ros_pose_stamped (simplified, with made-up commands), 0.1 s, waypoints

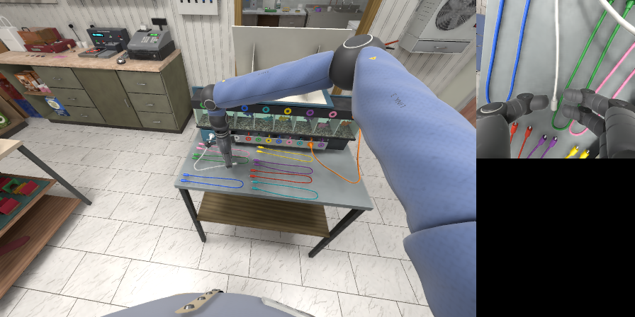R 734 138 34, 4 -10 -99, 95 31 1, 21, tips 0 -22 159, 15 21 160, -15 21 160. Base. Camera 137 9 707, 68 9 -73, 13 -99 0
pose: {position: {x: 0.7336, y: 0.1382, z: 0.0342}, orientation: {x: 0.588, y: 0.807, z: -0.028, w: 0.047}}
gripper: {position: 0.0212}
thumb: {thumb_x: 0.0000, thumb_y: -0.0225, thumb_z: 0.1585}
index: {index_x: 0.0152, index_y: 0.0210, index_z: 0.1597}
middle: {middle_x: -0.0152, middle_y: 0.0214, middle_z: 0.1600}
base: {forward: 0.0000, left: 0.0000, turn_left: 0.000}

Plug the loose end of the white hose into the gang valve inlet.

pose: {position: {x: 0.7349, y: 0.1283, z: 0.0192}, orientation: {x: 0.591, y: 0.806, z: 0.011, w: 0.028}}
gripper: {position: 0.0218}
thumb: {thumb_x: 0.0000, thumb_y: -0.0240, thumb_z: 0.1584}
index: {index_x: 0.0152, index_y: 0.0216, index_z: 0.1599}
middle: {middle_x: -0.0152, middle_y: 0.0211, middle_z: 0.1599}
base: {forward: 0.0001, left: 0.0001, turn_left: 0.001}
